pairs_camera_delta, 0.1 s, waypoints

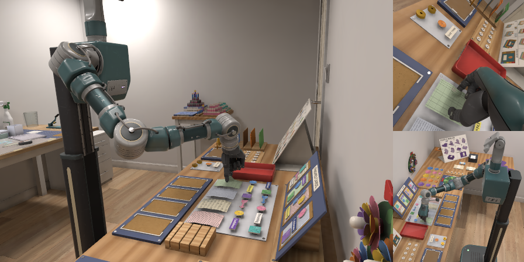R 122 173 1043, -2 100 5, 36 -4 93, 20, tips 15 23 124, 15 72 125, 6 44 74, -10 40 66, -21 39 60. Base. Camera 420, -4 -98 -21

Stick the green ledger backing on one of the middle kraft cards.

position x=+1 y=+1 z=+2 grip=-6 thumb thumb_x=+0 thumb_y=+4 thumb_z=+0 index index_x=+0 index_y=-5 index_z=+0 middle middle_x=+0 middle_y=+0 middle_z=+0 ring ring_x=+0 ring_y=+0 ring_z=+0 little little_x=+0 little_y=+0 little_z=+0 | base forward=-1 left=+0 turn_left=+0.0
